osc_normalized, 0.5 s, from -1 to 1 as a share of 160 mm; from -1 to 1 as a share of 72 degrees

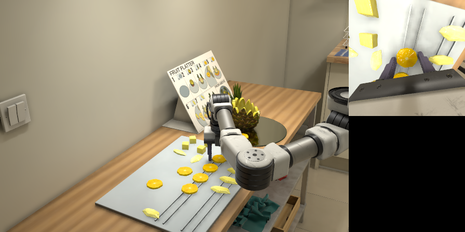R 649 19 27, 5 -9 -100, -91 -42 0, 57. Base. Camera 128 1129 718, 50 -78 -39, -85 -52 -4

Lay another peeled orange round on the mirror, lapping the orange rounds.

[0.000, -0.002, 0.000, 0.000, 0.000, 0.000, 0.07, 0.000, 0.000, 0.000]
